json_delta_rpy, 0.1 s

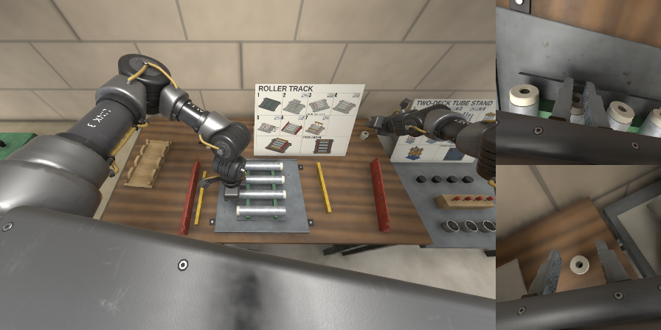R 799 -450 87, 70 -5 -72, -9 -100 -1, 48. L 368 109 49, 0 0 -100, 98 17 0, 16. Base. Head 10 57. Camera 120 12 662, 53 10 -84, 18 -98 0

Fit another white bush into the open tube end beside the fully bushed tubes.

{"right": {"position": {"x": 0.0, "y": -0.1, "z": -2.4}, "rotation": {"roll": -0.2, "pitch": -0.1, "yaw": 0.1}}}
